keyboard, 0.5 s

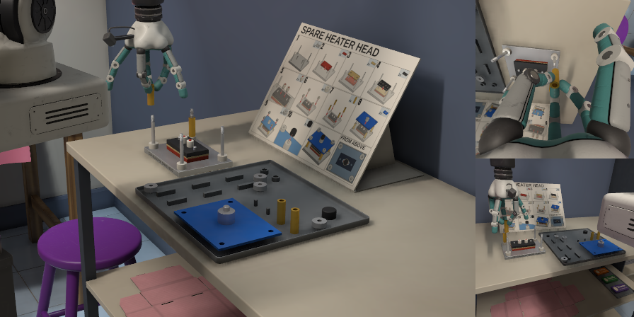R -191 483 1720, 0 100 0, 30 0 95, 11, tips 0 -13 146, 89 -29 145, 8 11 146, -8 11 146, -89 -29 145. Base. Camera 645, 0 36 93, 100 -1 0

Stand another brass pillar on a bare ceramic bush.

> d2 f23 w1 k1 l1 x11
